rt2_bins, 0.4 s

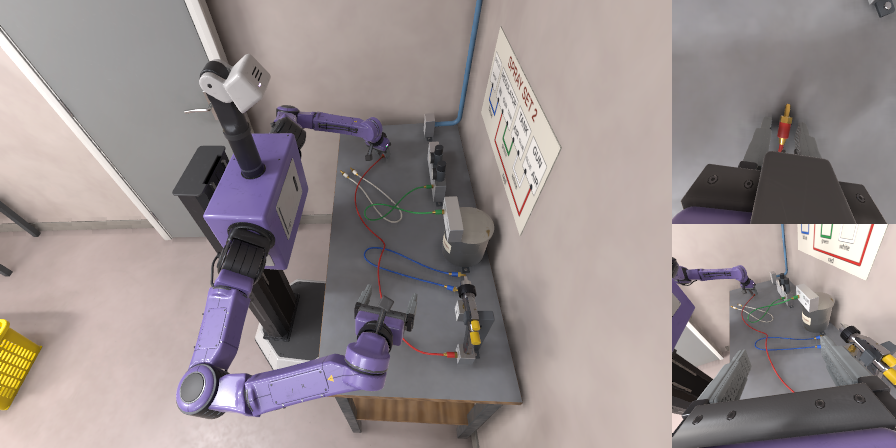R 436 -286 330, 17 89 -42, 99 -16 5, 94. L 356 570 19, 20 37 -91, 87 -49 0, 34. Base. Camera 460 -667 1080, -19 60 -77, 98 15 -12

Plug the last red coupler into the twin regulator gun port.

0 128 128 128 128 128 128 0 128 128 128 128 128 128 255 128 128 128
